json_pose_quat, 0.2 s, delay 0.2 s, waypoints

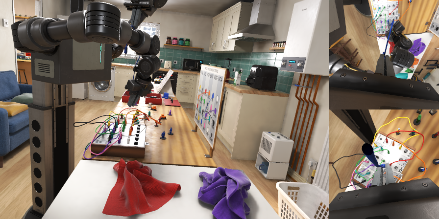R 389 -10 991, -46 18 -87, 36 93 0, 9. L 382 -18 1328, 5 -32 -95, 99 14 0, 3. Base. Camera 908 -865 1215, -37 90 -23, 91 40 10
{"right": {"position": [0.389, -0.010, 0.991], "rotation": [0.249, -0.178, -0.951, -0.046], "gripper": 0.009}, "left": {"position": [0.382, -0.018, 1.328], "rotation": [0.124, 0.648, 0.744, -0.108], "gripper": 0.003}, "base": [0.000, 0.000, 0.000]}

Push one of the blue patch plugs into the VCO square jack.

{"right": {"position": [0.324, -0.034, 0.980], "rotation": [0.243, -0.279, -0.926, -0.073], "gripper": 0.000}, "left": {"position": [0.337, 0.042, 1.271], "rotation": [0.107, 0.495, 0.860, -0.063], "gripper": 0.000}, "base": [0.001, 0.000, 0.001]}
